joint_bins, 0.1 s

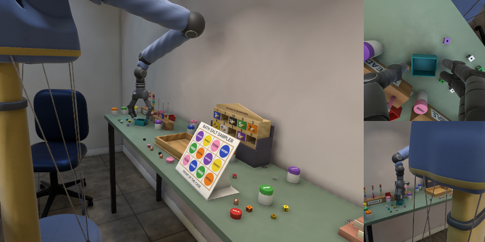R joints 75 29 -113 113 -67 -24 57, 549 -85 64, 0 0 -100, -43 90 0, 74, tips 0 -49 176, 15 47 178, -15 47 178. Torso joints 922. Base. Camera -338 -1343 442, 68 68 -26, 72 -70 4

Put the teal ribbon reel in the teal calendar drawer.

131 127 126 129 129 130 130 115 128 131 128 128 124 128 128 124 128 128 128 128 128
